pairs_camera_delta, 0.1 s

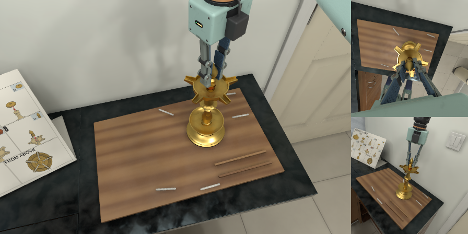R 82 -97 526, 4 54 84, 77 -55 32, 24. Base. Camera 657, -5 -55 -83

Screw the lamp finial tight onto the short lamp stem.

position x=+0 y=+0 z=+0 rotation rx=+1.1 ry=+11.9 rz=+18.1 grip=+12 | base forward=+0 left=+0 turn_left=+0.0
